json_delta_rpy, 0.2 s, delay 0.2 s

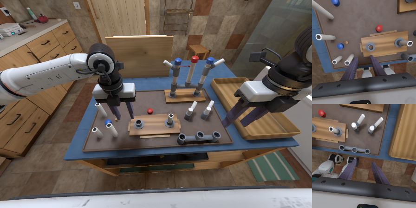R 323 -286 223, 0 0 -100, 3 -100 0, 59. L 408 125 156, 0 -1 -100, 2 -100 1, 49. Base. Head -2 50. Camera 147 -2 544, 64 -2 -77, -3 -100 0

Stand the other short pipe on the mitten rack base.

{"left": {"position": {"x": -6.6, "y": 46.7, "z": -4.4}}}
